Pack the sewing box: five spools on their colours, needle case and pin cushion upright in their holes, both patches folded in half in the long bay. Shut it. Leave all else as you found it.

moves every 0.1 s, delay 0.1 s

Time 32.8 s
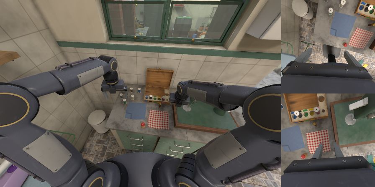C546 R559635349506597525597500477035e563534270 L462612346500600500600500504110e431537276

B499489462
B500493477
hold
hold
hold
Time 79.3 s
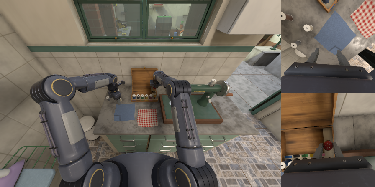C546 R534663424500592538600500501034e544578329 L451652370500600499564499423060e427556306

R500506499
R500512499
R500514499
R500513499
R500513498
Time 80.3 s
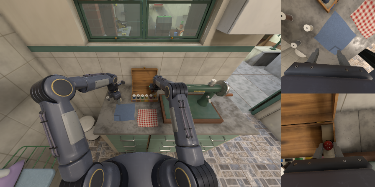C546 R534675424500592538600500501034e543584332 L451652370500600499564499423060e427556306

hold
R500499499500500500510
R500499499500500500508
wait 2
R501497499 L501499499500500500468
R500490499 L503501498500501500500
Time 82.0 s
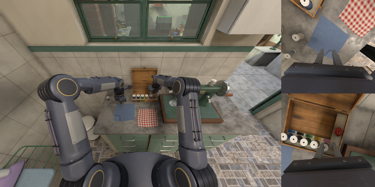C546 R527667408489595528593500537028e550570325 L463657366500600499550499413028e431556308

R489503471495482498500 L519508491500508500500
R491502472496483498500 L519508492500508500500
R493502471497483497500 L519508491500508500500
R496502470497482497500 L519508491500509500500
R499502471497482497500 L518507492500508500500
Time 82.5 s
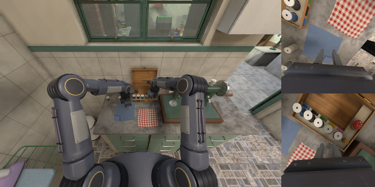C546 R522668392486598517575500566028e553566322 L473662362500600499535499407028e436558310

R503502471496482497500 L519508492500508500500
R504502471497482496500 L520508491500509500500
R507502470498482496500 L520508491500509500500
R508502470498482496500 L519508491501508499500
R510502471498483496500 L518507492501507499500
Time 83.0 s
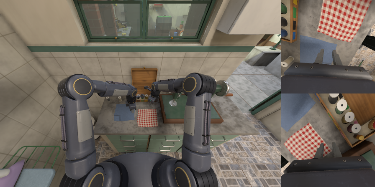C546 R523670377488599507549500587028e557562318 L484667358499600499520499402028e441560313

R510502471498483496500 L516506493500507500500
R510502471498482496500 L516507493500507500500
R509503472498482495500 L515507493500507500500
R508502473499483495500 L512504494500505500500
R508501474500484496500 L508503495500504500500
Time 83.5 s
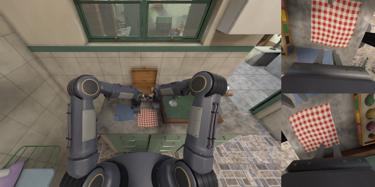C546 R528672362495600501518500598028e560557314 L493671354500600500507500400028e446562316

R507501481500489497500 L506502496
R504501487499493498500 L505502497500502500500
R502500493499496499500 L503501498
hold
hold
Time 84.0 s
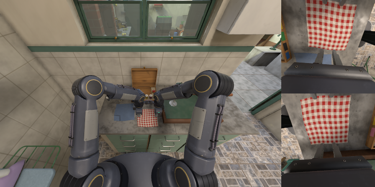C546 R531672353500600500499500600028e561554311 L496672353500600499502499400028e449563316

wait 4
L499499499
hold
L499500499
hold
hold
R499508500501499500500 L500508499
R499517501 L500517500
R500522501 L500523500
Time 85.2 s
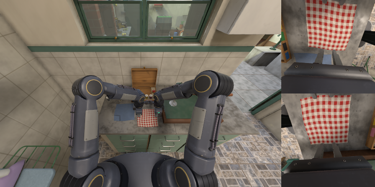C546 R531674354500600500498500600028e561555312 L496674353500600499502499400028e449564317

R500522501 L500523500501499499500
R500519500501499500500 L500518500
R499513499 L499513499
R499507498500500500500 L499507499
hold
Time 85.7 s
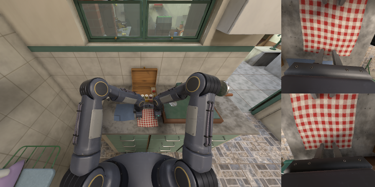C546 R531684354500600501497499600028e558561318 L496684353500600500503500400028e452569321

hold
R500502499500500500494 L500502499500500500494
hold
hold
hold
R500502499500500500494 L500502499500500500494
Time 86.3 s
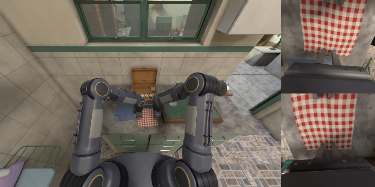C546 R531685354500600500497500600022e558561319 L496684353500600500503500400022e452570321

hold
R500502499500500500494 L500502499500500500494
hold
R500502499500500500497 L500502499500500500497
hold
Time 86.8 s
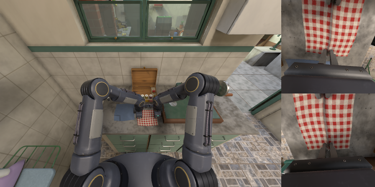C546 R531684355500600500497500600011e558561319 L496684353500600500503500400011e452570321

R500502499500500500497 L499502499500500500497
hold
hold
hold
R500492499501500500500 L500492498501500500500
R500481499502500500500 L499481498502500500500
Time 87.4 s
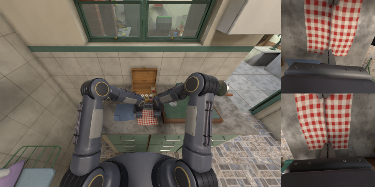C546 R531684355500600500497500600002e558561319 L496684354500600500503500400002e452570321

R500466498503500500500 L500466499503500500500
R500455498504500500500 L500455499504501500500
R499451499505500500500 L499451500505501500500
R499451503505500500500 L499451503505500500500
R498456512507500500500 L498456513507500500500
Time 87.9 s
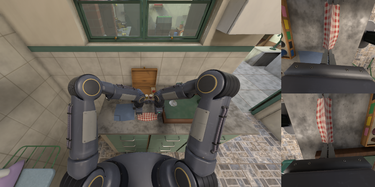C546 R531666354500600507497493600002e562550306 L496666353500600507502507400002e448558312

R496463525509501500500 L496463526509500500500
R494475539511501500500 L494475540511500500500
R494487548512500500500 L493488549512500500500
R493496552513500500500 L493496552512501501500
R493499553513501500500 L493499553512501501500
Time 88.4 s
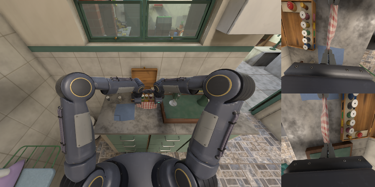C546 R529650371500597523498477597002e561547302 L494650370500597523502523403002e446554308

R492499553513501501500 L493500554513500500500
R493499553513500501500 L493500554513500499500
R493500553513500500500 L493500553513501500500
R493500553513501500500 L493500553513501500500
R493500552513501500500 L493500552513500500500
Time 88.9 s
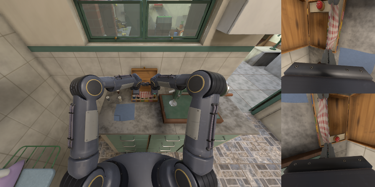C546 R525649400499589545499455589002e554555313 L490650399500590544501544410002e450562316

R493500552513500500500 L493500552513500500500
R493501552513500500500 L494501552513501500500
R494504550512500500500 L494504552512501500500
R495512542509500500500 L495512543509500500500
R497521532506500500500 L498521532506500499500
